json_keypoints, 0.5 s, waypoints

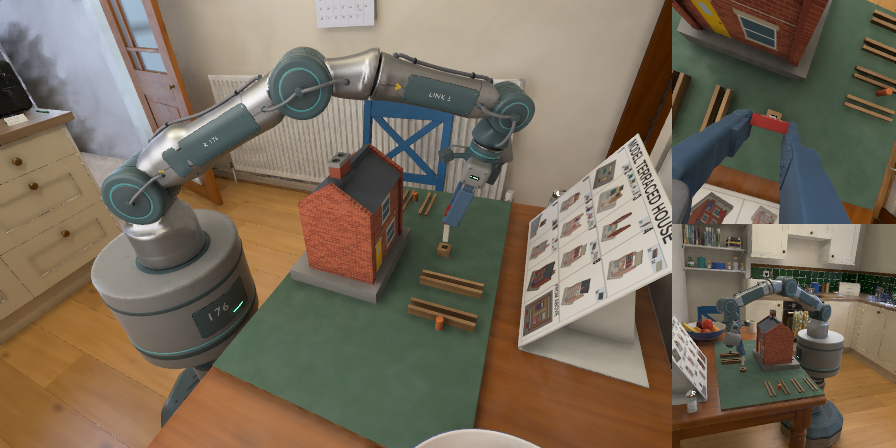R 567 408 876, -27 -7 -96, -21 98 -1, 39. Base. Camera 774 -278 1341, -52 63 -57, 81 58 -9
{"arm": {"points": [599.9, 416.0, 991.3, 573.2, 379.3, 876.3, 561.0, 436.8, 875.9]}, "base": [0.0, 0.0, 0.000]}

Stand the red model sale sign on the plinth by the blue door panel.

{"arm": {"points": [579.9, 426.4, 1101.1, 574.7, 384.7, 985.9, 539.1, 420.4, 985.6]}}
